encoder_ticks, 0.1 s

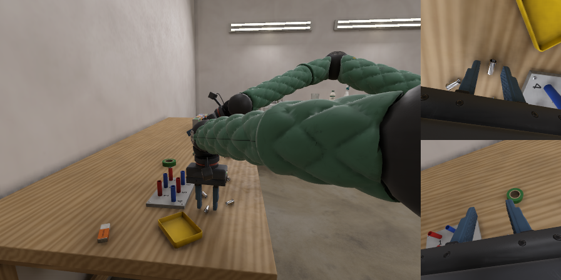R joints -26 112 14 111 38 -43 -94, 817 -631 184, 82 -29 -50, -34 -94 0, 50. L joints 97 -10 -105 66 -77 78 -32, 775 -356 21, -1 0 -100, 96 -27 0, 36. Torso joints 572. Camera 802 251 371, -6 -97 -25, -100 6 0
1758,3320,2212,3311,2480,1557,977,50,3153,1933,859,2797,1172,2937,1688,36,572

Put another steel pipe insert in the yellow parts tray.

1758,3320,2212,3311,2480,1557,977,50,3150,1934,856,2799,1167,2929,1694,36,572
